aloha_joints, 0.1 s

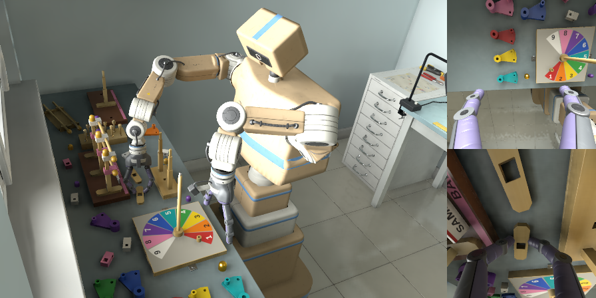R joints 98 7 -115 67 -50 17 -10, 496 -65 17, 7 31 -95, -97 23 0, 22, tips 0 -20 146, 0 19 146. L joints 150 36 -138 92 -81 42 -140, 401 379 259, 0 0 -100, 0 -100 0, 126, tips 0 75 146, 0 -74 147. Torso joints 379. Base. Camera 779 1065 1051, -39 -71 -58, -90 42 9
[2.612, 0.630, -2.415, 1.606, -1.410, 0.728, -2.437, 1.00, 0.000, 0.075, 0.146, 0.000, -0.074, 0.147, 1.710, 0.126, -2.010, 1.176, -0.874, 0.301, -0.178, 0.18, 0.000, -0.020, 0.146, 0.000, 0.019, 0.146, 0.379, 0.000, 0.000, 0.000]

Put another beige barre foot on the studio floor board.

[2.613, 0.630, -2.415, 1.607, -1.410, 0.728, -2.437, 1.00, 0.000, 0.075, 0.146, 0.000, -0.074, 0.147, 1.741, 0.142, -1.994, 1.204, -0.899, 0.308, -0.161, 0.06, 0.000, -0.015, 0.145, 0.000, 0.013, 0.145, 0.379, 0.000, 0.000, 0.000]
